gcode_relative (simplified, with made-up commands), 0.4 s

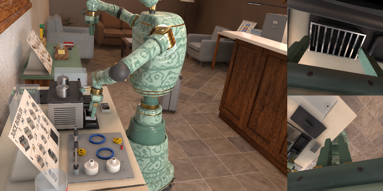R 359 -383 431, 0 0 -100, -57 -82 0, 14. L 396 133 72, 17 5 -98, 1 -100 -5, 101. Base. Camera 528 1486 762, -28 -88 -38, -96 26 10

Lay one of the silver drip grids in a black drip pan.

T2 G91 G1 X-0.7 Y0.2 Z-10.9 A0.0 B0.0 C0.0 S91.0
